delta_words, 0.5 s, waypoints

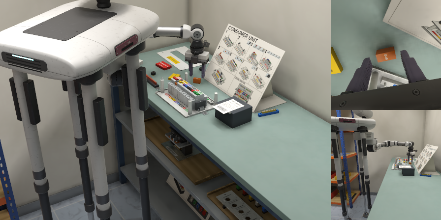R 131 1030 2140, 1 100 0, 92 -1 -40, 52. Base. Camera 1077, -1 50 87, 100 3 0

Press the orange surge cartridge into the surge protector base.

R left 1 down 16 near 1 close 26 B500500500
